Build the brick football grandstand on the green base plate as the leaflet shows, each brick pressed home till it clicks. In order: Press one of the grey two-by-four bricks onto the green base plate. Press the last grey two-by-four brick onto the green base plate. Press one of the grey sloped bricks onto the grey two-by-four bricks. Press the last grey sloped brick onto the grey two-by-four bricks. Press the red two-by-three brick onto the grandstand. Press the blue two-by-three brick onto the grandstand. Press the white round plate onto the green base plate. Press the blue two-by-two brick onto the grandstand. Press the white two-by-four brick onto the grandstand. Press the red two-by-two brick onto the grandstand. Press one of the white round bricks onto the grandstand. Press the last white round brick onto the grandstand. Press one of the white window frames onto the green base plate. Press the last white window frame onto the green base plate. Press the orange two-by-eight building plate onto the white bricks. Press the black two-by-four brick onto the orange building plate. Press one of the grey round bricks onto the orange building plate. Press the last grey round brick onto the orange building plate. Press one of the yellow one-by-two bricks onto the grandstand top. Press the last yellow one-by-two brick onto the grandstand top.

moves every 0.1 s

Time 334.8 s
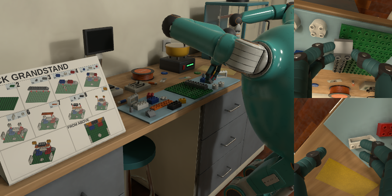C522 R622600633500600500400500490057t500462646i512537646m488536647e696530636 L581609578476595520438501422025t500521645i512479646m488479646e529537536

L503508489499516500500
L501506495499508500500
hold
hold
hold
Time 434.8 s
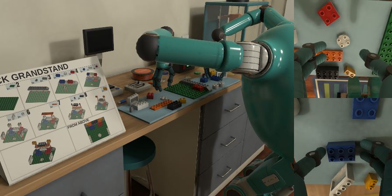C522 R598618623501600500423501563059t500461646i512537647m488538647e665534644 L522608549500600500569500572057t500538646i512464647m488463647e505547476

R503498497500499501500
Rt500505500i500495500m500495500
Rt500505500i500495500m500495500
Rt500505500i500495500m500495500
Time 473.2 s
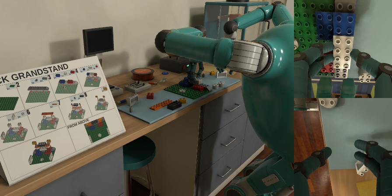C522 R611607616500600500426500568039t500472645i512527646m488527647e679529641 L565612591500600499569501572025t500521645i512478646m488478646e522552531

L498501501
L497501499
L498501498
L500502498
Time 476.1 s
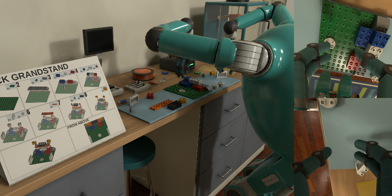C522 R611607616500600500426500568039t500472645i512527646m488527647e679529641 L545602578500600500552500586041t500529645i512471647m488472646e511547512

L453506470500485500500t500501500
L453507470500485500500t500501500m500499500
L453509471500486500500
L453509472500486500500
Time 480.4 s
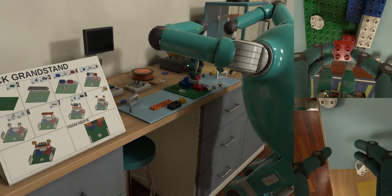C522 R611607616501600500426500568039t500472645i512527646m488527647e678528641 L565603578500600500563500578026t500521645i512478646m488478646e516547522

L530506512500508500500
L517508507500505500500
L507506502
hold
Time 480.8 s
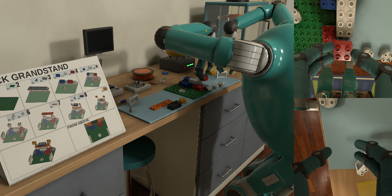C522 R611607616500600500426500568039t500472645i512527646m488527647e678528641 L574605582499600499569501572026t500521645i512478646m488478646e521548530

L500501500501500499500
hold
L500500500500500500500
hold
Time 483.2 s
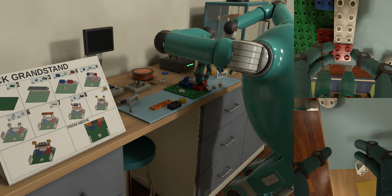C522 R611607616500600500426500568039t500472645i512527646m488527647e678528641 L574612582500600500568500573025t500521645i512478646m488478646e521552530

L500512500
L500510500
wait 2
L500504500t500487495i500510497m500510497
L500500500t500501500i500501500m500501500e500496500
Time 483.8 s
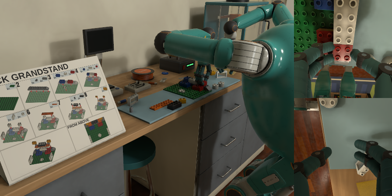C522 R611607616500600500426500568039t500472645i512527646m488527647e678528641 L574613583499600500568500573026t500521645i512478646m488478646e521553530

L500500500t500501500i500499500m500499500
Lt500502500i500498500m500498500
Lt500503500i500496500m500496500
L500499500t500507500i500493500m500493500
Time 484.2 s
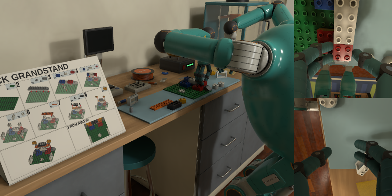C522 R611607616500600500426500568039t500472645i512527646m488527647e679528641 L574613582500600500568500573031t500524645i512476646m488475646e521552530

L499490500500499500500t500508500
R499500499 L496480498500497500500t500505500m500496500
R494500491 L484474491500490500500
R486500481 L470474484500483500500t500496500i500504500m500504500
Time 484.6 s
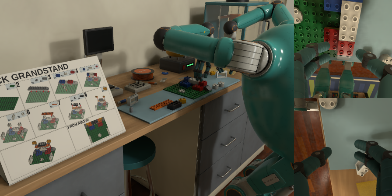C522 R610607615500600500426500568039t500472645i512527646m488527647e677528641 L571605581500600500563500578044t500531645i512470646m488470646e519548527

R476500468 L457480478500477499500m500510500
R469500458 L450488474500473499500m500506500
R467501454e440491493 L448495473500471500500t500496500i500504500m500504500
R468500457500500501500e444490488 L448499473500470500500t500496500i500504500m500503500
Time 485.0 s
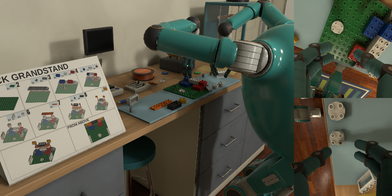C522 R598608598501600500426500568039t500472645i512527646m488527647e655525640 L551599570500600500529500596034t500526645i512474646m488477646e510545508

R475500466 L448501473500470500500i500504500
R484500477 L448503472499470500500t500500501i500500501m500500501e491495453
R492500489 L448504473499471500500t500495499i500504499m500504499
L448505474500470500500t500498500i500502500m500501500
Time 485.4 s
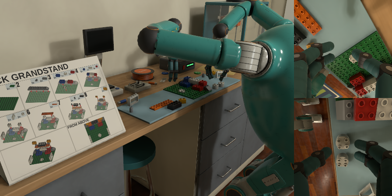C522 R591608587500600500426500568039t500472645i512527646m488527647e642524636 L528600558500600500484500599029t500523645i512477647m488478646e506543487

R500500500 L448506474500470500500t500495499i500505499m500504499
L448507473500471501500t500500501i500500501m500499501
L448508473500471501500t500501501
L449508473500471500500
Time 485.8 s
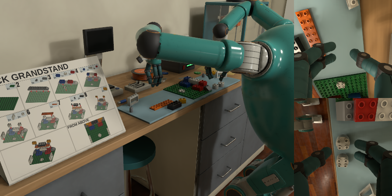C522 R591607587500600500426500568039t500472645i512527646m488527647e642524636 L506603546500600500443500582024t500521645i512479647m488480647e506544472

L454508476500474500500
L459508479500477500500
L469506484500483500500e502498491
L480504490500489500500
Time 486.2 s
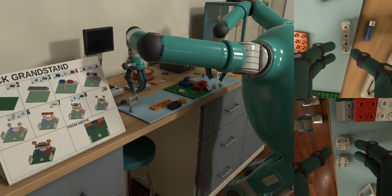C522 R591607587500600500426500568039t500472645i512527646m488527647e642524636 L488607537501600500419501558025t500522646i512479647m488479647e507545465

L491502496500494501500
L498502498
hold
hold
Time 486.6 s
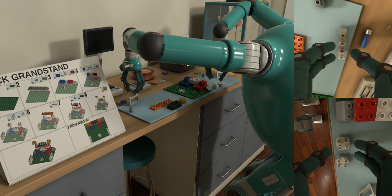C522 R591608587500600500426500568039t500472645i512527646m488527647e642523636 L486607535500600500416500554025t500522646i512479647m488479647e507544464

R502507500500499500500
R503514500500497500500
R503519500
R501520500t500503500i500496500m500495500
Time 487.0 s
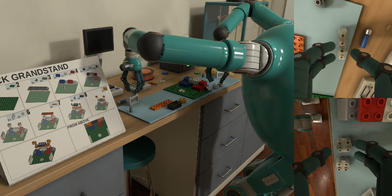C522 R592613587500600500425500566039t500472645i512527646m488527647e641526637 L486607535500600500416500554025t500522646i512479647m488479647e507544464

R500516500t500504500
R500511500t500504500i500495500m500495500
Rt500504500i500496500m500494500
Rt500504500i500496500m500495500
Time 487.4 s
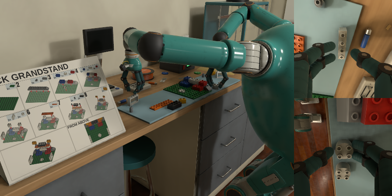C522 R592618587500600500425500566029t500476645i512523646m488522647e639529637 L486607535500600500416500554025t500522646i512479647m488479647e507544464

R500500500t500504500i500496500m500494499
Rt500499500i500495500m500499499
Rt500501500i500499500m500498499
Rt500507498i500496499m500494499
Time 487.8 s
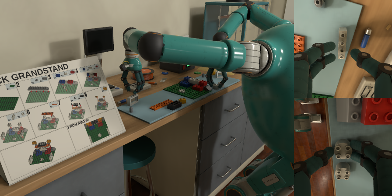C522 R592618587500600500425500566026t500476645i512520647m488520646e639529637 L486607535500600500416500554025t500522646i512479647m488479647e507544464

Rt500514495i500493497m500490497
Rt500512496
R500498500i500492497
R500490500
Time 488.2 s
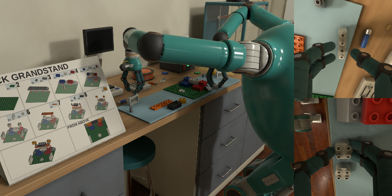C522 R592617587500600500425500566023t500479645i512520646m488519647e639529637 L486607535500600500416500554025t500522646i512479647m488479647e507544464

R498479500
R492467498
R483461495500501500500
R470470492500502500500e483484486
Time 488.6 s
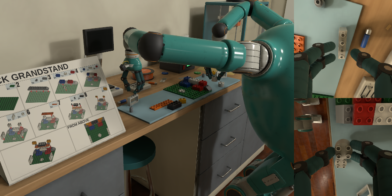C522 R588605586500600500425500566023t500478645i512520646m488519647e640523635 L486607535500600500416500554025t500522646i512479647m488479647e507544464

R461486490500503499500e469493483
R465499491500503499500e470500486
R476505494
R489505497
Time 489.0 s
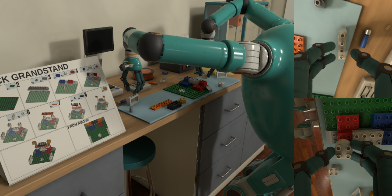C522 R574602582501600500427501569023t500478645i512520646m488519647e629522629 L486607535500600500416500554025t500522646i512479647m488479647e507544464

hold
hold
hold
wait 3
R500503500500499501500t500516494i500488496m500487495
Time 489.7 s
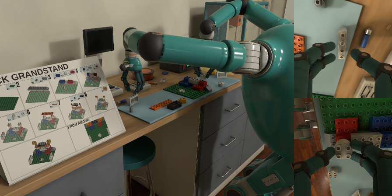C522 R574603582500600500427500569023t500478645i512520646m488519647e628522629 L486607535500600500416500554025t500522646i512479647m488479647e507544464

R500507500500497501500t500518493i500487495m500485495
R500508501
R500506501
R499503501t500518493i500487496
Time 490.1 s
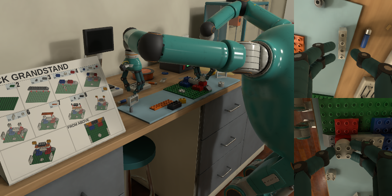C522 R574605582500600500426500567023t500479645i512519646m488518646e628524630 L486607535500600500416500554025t500522646i512479647m488479647e507544464

R499501501
R499500500
R499500498
R500500497
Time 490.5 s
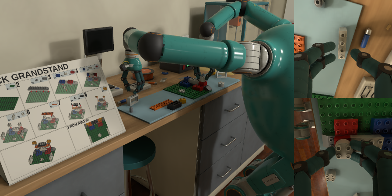C522 R573606582500600500426500567022t500479645i512519646m488518646e627524629 L486607535500600500416500554025t500522646i512479647m488479647e507544464

R502501498
R503501501
R502501503t500519493i500485495m500484495
R500501502t500520492m500483494
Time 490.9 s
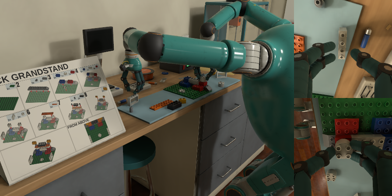C522 R574606582499600500426500567022t500479645i512519646m488518647e628524630 L486607535500600500416500554025t500522646i512479647m488479647e507544464

R498501502t500522491i500484494m500482493
R498503501t500524489i500482493m500481492
R499506500t500525489i500481493m500480492
R500509499
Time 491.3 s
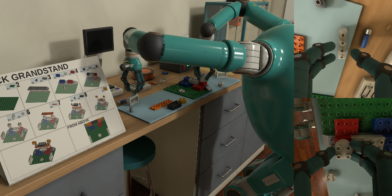C522 R574606582499600500426500567022t500479645i512519646m488518646e627525630 L486607535500600500416500554025t500522646i512479647m488479647e507544464

R500512500
R500510500
hold
hold
R500504500t500519492i500486495m500485494
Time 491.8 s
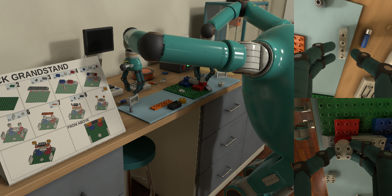C522 R574607582499600500426499567022t500479645i512518646m488518646e627525630 L486607535500600500416500554025t500522646i512479647m488479647e507544464

R500500500t500507498i500495499m500495499
R500499500t500499500i500501500m500501500
Rt500498500i500502500m500502500
Rt500497500i500503500m500503500
